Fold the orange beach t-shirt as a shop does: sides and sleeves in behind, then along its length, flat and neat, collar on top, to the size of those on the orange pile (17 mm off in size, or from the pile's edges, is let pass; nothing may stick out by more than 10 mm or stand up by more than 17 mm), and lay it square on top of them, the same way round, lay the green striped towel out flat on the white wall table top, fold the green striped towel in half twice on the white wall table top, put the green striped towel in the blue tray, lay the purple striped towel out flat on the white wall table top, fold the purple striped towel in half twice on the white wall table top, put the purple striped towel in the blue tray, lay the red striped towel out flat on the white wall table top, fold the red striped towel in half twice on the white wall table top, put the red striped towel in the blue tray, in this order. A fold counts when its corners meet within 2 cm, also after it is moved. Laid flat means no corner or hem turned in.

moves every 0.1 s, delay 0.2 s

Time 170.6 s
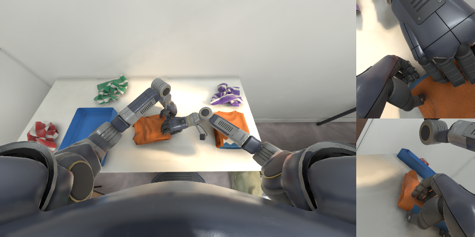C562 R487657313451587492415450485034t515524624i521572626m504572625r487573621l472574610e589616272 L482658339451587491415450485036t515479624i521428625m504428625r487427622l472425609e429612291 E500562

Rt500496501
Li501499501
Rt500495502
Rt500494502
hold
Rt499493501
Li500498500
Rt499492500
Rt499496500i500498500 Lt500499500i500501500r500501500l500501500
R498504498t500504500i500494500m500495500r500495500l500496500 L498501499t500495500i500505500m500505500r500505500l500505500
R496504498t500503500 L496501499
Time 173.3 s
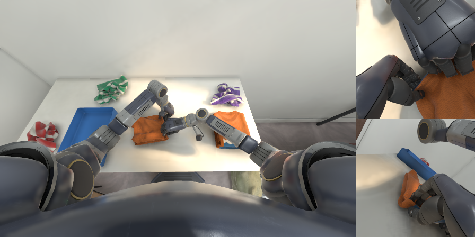C562 R483658312450586492415450485005t515534624i522555626m503553627r487550622l472549609e587617273 L478659339451587491415450485008t516471626i521446626m503450627r487453622l472450609e427614289 E500562

Rt505536482i498477489m501488493 Lt505458478i498525488m501512493
hold
Rt505535482i498476489
Rt505536482m503488494
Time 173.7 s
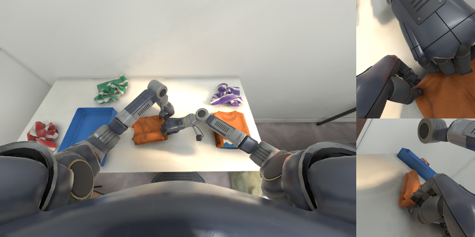C562 R483659312450586492415450485003t515536624i521555626m502552626r487549622l472549609e587617273 L478659339451587491415450485003t515466625i521447626m504448626r487453622l472451609e427614289 E500562

Ri497475489m503487494 Lt505459479
hold
hold
Rt505537481i497475488m502486493
hold
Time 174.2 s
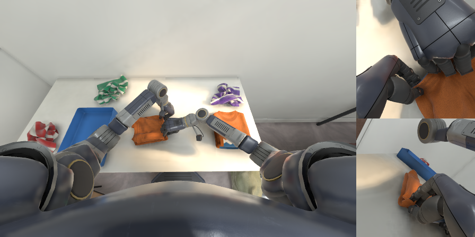C562 R483659312450586492415450485002t515536624i522554627m503552626r487549622l472549609e587617273 L478659339451587491415450485003t516466625i521447626m504448626r487453622l472451609e427614289 E500562

Ri497475488
hold
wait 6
R499500498e502497505 L499497499
R499497498500500498500e503496507 L499494499500500499500
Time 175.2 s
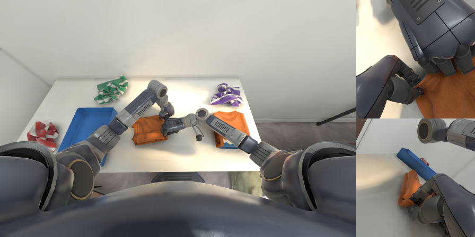C562 R483659312450586492415450485002t515536624i522554627m505552626r487549622l472549609e587617273 L478659339451587491415450485003t516466625i521447626m504448626r487453622l472451609e427614289 E500562

R499492498e504495507 L499490500500500498500
R498487498500500498500e504494508 L498487499501500498500
R498484498500500497500 L497484499501500498500
R498483498501500496500 L497483499501500497500
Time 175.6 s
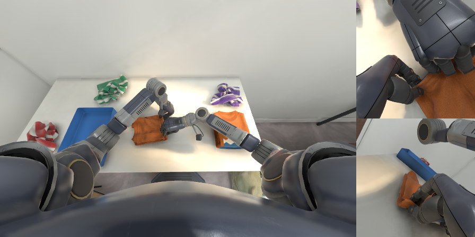C562 R483656312452587492414451485002t515536624i522553626m505552626r487549622l472549609e588616275 L478656339452588491414452485003t516465625i521447626m504448626r487453622l472451609e427613289 E500562

R497483499501500496500 L497482499500500496500
R496482499501500497500 L497483499500500496500
R496482498501500496500 L496483499501500496500
R496483498501500495500 L495483498501500496500e492497500
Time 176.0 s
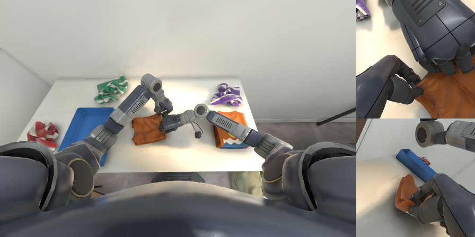C562 R482649312457590493411456484002t515536624i522553626m505552626r487549622l472549609e590612280 L477649338457590492411456484003t516465625i521447626m504448626r487453622l472451609e425613288 E500562

R495483498501500496500 L495482498501500495500
R494483498501500496500 L494483498501500495500
R494484498500500495500e499484520 L494485498501500495500
R495487498500500495500e498484519 L495487498500500496500
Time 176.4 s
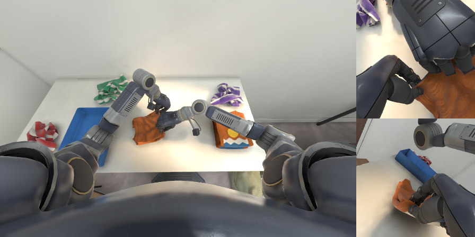C562 R480642311463593494409462484002t515536624i522553626m505552626r487549622l472549609e591607286 L475641338463593494409463484003t516465625i521447626m504448626r487453622l472451609e422612288 E500562

R496490498501500497500 L496489498500500497500
R497492498501500498500 L497492499500500498500
L499496499
R500498499
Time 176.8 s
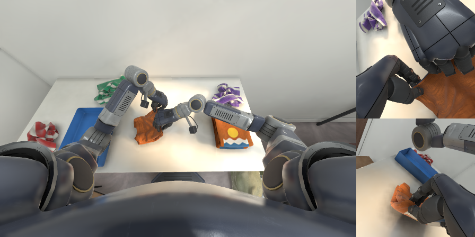C562 R478637311469595495407468483002t515536624i522553626m505552626r487549622l472549609e590601294 L473637338469595494407468483003t516465625i521447626m504448626r487453622l472451609e420612286 E500562

L500499499
hold
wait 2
R498497498500501498500 L498497499501500498500
R495493498501501497500 L495493498501500497500
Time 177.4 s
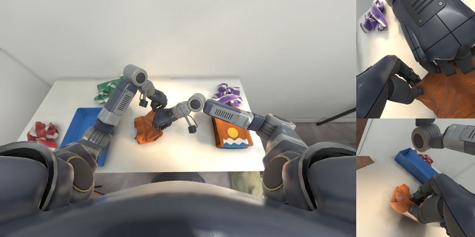C562 R478636311469595495406469483002t515536624i522553626m505552626r487549622l472549609e590601295 L473636338469595494407469484003t516465625i521447626m504448626r487453622l472451609e420612286 E500562

R492489497501500496500 L492489498501500496500
R490487497501500496500 L491487497501500495500
R489484497501500495500 L490484497501500495500
R489482497501500494500 L489482497501500495500
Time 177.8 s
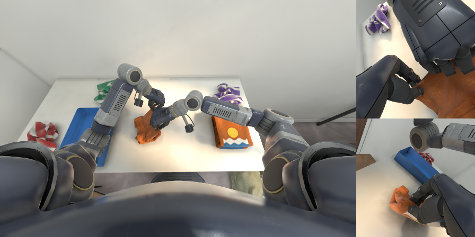C562 R476633310474596496405474484002t515536624i522553626m505552626r487549622l472549609e588598299 L470633337474596496405474483003t516465625i522447626m504448626r487453622l472451609e419612285 E500562

R489481497501500494500e485479522 L490481497501500494500
R490480496501500494500e485478521 L491481497501500494500
R492480497501500495500e485479518 L491480497501500495500e488493501
R493480497501500495500 L493480497501500495500e483488502
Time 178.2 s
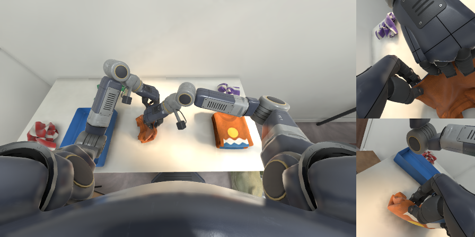C562 R471625309482598497403482483002t515536624i522553626m505552626r487549622l472549609e582590308 L466625336482598497403482483003t516465625i522447627m504447626r487453622l472451609e417612283 E500562

R493480497501500495500 L494480498500500495500e482487501
R493480497501500495500 L494480498500500494500e483486501
R494480498501500495500 L494480498501500495500e482486501
R495480497501500495500 L495480497501500495500e484486501
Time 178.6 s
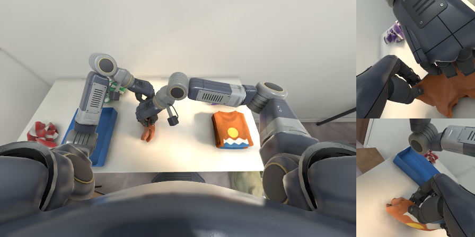C562 R468617308490600498402490483002t515535624i522552626m505552626r487549622l472549609e576581315 L463616336490600498402490483003t516465625i522447627m504447627r487453622l472451609e411608283 E500562

R496480497501500496500 L496480497501500495500e489489502
R498482498501500496500 L497482498501500496500e494493502
R499486498500500497500 L498486499500500497500e495493503
R500490498500500498500 L499490499e494493502
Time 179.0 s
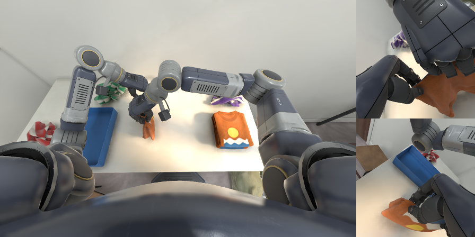C562 R466608308497600500402497483002t515535624i522552626m505552626r487549622l472549609e569572319 L461608335498600500402498482003t516464625i522446627m504447627r487453622l472451609e404603283 E500562

R500495499 L500495499500500499500e496495501
hold
hold
hold
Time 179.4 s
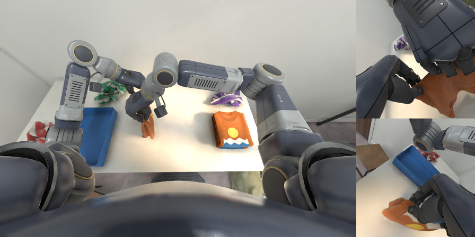C562 R466605308500600500401500483002t515535624i522552626m505552626r487549622l472549609e567568320 L461604335500600500402500483003t516464625i522446627m504447627r487453622l472451609e402600284 E500562

hold
hold
L502499499
hold
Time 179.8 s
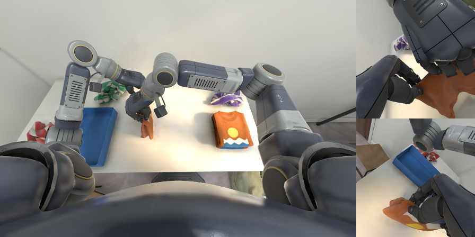C562 R466605308500600500401500483002t515535624i522552626m505552626r487549622l472549609e567568321 L461605335500600500402500483003t516464625i522446627m504447627r487453622l472451609e402600284 E500562

L502499498
hold
hold
hold
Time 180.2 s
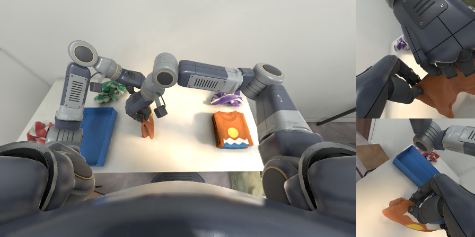C562 R466605308500600500401500483002t515535624i522552626m505552626r487548622l472549609e567568320 L461604335500600500402500483003t516464625i522446627m504447627r487453622l472451609e402600284 E500562

hold
hold
R501497499 L501497499
R501490499e500492500 L501490499e500490501
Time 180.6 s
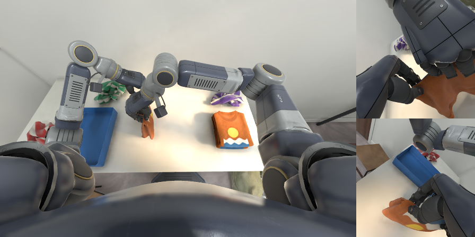C562 R466605308500600500401500483002t515535624i522552626m505552626r487548622l472549609e567568320 L461604335500600500402500483003t516464625i522446627m504447627r487453622l472451609e402600284 E500562

R501481499e500483500 L501481499e500481501
R501476498e499478500 L501475499e500477502
R501475498e499478500 L501474499e500477503
R501476499e499479500 L501476499e500478502
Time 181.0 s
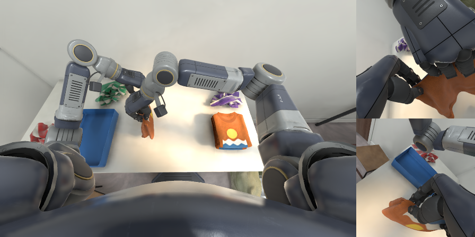C562 R466604308500600500401500483002t515535624i522552626m505552626r487548622l472549609e567569320 L461604335500600500402500483003t516464625i522446627m504447627r487453622l472451609e402601284 E500562

R501479499e500480500 L501479499e500479501
R501482499e500482500 L501482499e501481499
R501488499e501485499 L501488499e502485497
hold
